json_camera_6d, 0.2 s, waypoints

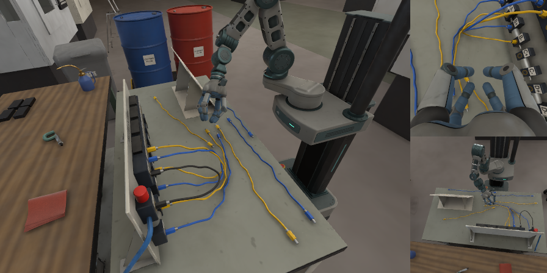R 17 -79 847, -20 98 -1, -86 -17 48, 34, tips 0 -26 158, 26 0 158, 0 26 158, -26 0 158. Base. Camera 632, -6 -76 -65
{"arm": {"position": [0.017, -0.079, 0.847], "rotation": [-0.466, -0.104, -0.879, -0.862, -0.169, 0.477], "gripper": 0.034, "thumb": [0.000, -0.026, 0.158], "index": [0.026, 0.000, 0.158], "middle": [0.000, 0.026, 0.158], "ring": [-0.026, 0.000, 0.158]}, "base": [0.000, 0.000, 0.000]}

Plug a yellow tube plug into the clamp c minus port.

{"arm": {"position": [0.021, -0.080, 0.881], "rotation": [-0.709, -0.110, -0.696, -0.691, -0.088, 0.718], "gripper": 0.034, "thumb": [0.000, -0.027, 0.158], "index": [0.027, 0.000, 0.158], "middle": [0.000, 0.026, 0.157], "ring": [-0.026, 0.000, 0.158]}, "base": [0.000, 0.000, 0.000]}
